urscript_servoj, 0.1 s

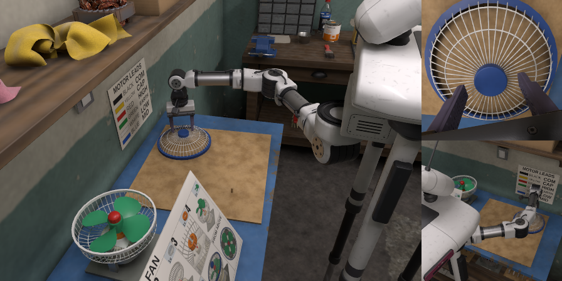R joints 55 94 -92 73 94 -90 80, 828 -196 84, 0 1 -100, 88 47 0, 70. Torso joints 657. Base. Camera 284 803 850, 31 -74 -59, -93 -36 -3
servoj([0.9584, 1.6325, -1.5982, 1.2690, 1.6453, -1.5653, 1.3944])
rq_move(92)
set_torso([0.657])
set_base([0.000, 0.000, 0.0000])

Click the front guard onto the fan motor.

servoj([0.9621, 1.6118, -1.6066, 1.2791, 1.6271, -1.5499, 1.4039])
rq_move(117)
